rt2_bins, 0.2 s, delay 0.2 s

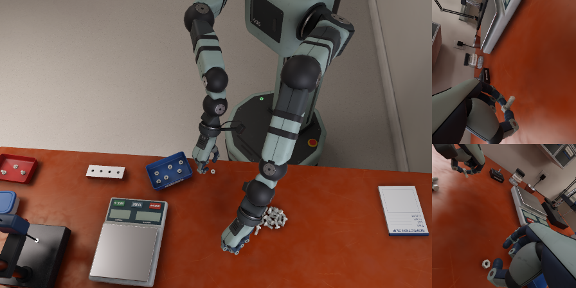R 546 217 46, -4 20 -98, 98 20 0, 12, tips 14 22 90, 14 57 91, 5 36 63, -8 34 56. L 642 455 29, 6 35 -93, -98 18 0, 2, tips 16 -28 90, 16 -48 91, 5 -38 53, -9 -36 47. Camera 801 651 1006, -28 -43 -86, -78 63 -6

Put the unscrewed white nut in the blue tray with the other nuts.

0 126 128 117 128 128 128 216 128 128 128 128 128 128 128 128 128 128 128 128 128 128 128 128 128 128 255 128 128 128 128 128 128 128 128 128 128 128 128
